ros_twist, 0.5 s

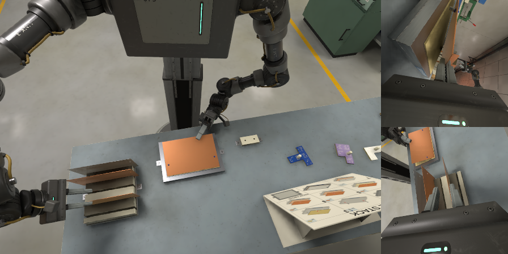R 576 -265 1036, -28 58 -76, 96 20 -20, 26. L 268 89 876, 87 -46 -15, 19 4 98, 1. Base. Camera 711 63 1717, -51 -1 -86, -3 100 0

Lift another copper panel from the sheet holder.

right_twist: {linear: {x: 0.010, y: -0.016, z: -0.007}, angular: {x: 0.00, y: -0.07, z: 0.02}}
right_gripper: {position: 0.026}
left_twist: {linear: {x: 0.000, y: 0.000, z: 0.000}, angular: {x: 0.00, y: 0.00, z: 0.00}}
left_gripper: {position: 0.000}
cmd_vel: {linear: {x: 0.000, y: 0.000}, angular: {z: 0.000}}
